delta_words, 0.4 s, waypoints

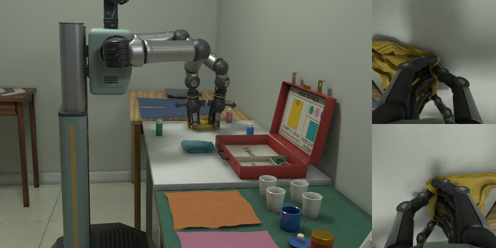R 58 506 2068, 8 99 15, -12 -14 98, 4, tips 0 -10 144, 23 4 145, 0 12 146, -23 4 146. L 162 506 2079, -12 99 10, 12 11 -99, 2, tips 0 5 143, 23 -4 145, 0 -15 146, -23 -3 146. Base. Camera 1312, 1 24 97, 100 -3 0

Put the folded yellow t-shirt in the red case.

R left 3 up 33 away 8 tipaway 0 close 4t500515493i500496498m500491497r500493497 L up 33 away 8 tipnear 1 close 2t500487493i500503498m500507498r500507497 B500500500
